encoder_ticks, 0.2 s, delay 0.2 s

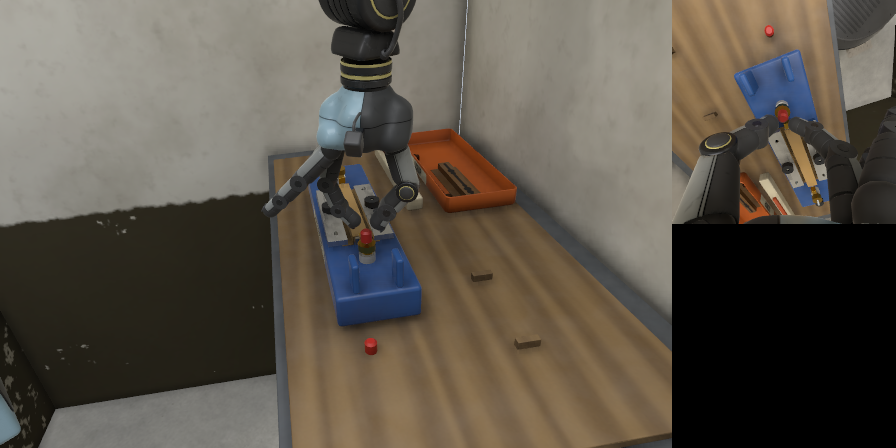R joints 16 25 6 118 -1 39 -132, 598 -97 142, -2 4 -100, -53 85 5, 12, tips 0 -19 176, 30 124 157, 0 16 178, -30 121 160. Torso joints 498. Camera 199 -486 455, 57 65 -50, 72 -69 -7
2234,2332,2119,3388,2039,2496,548,12,0,-19,176,30,124,157,0,16,178,-30,121,160,498

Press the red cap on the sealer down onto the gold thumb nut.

2264,2349,2138,3365,2070,2538,510,0,0,-13,176,30,125,157,0,8,178,-30,125,157,498
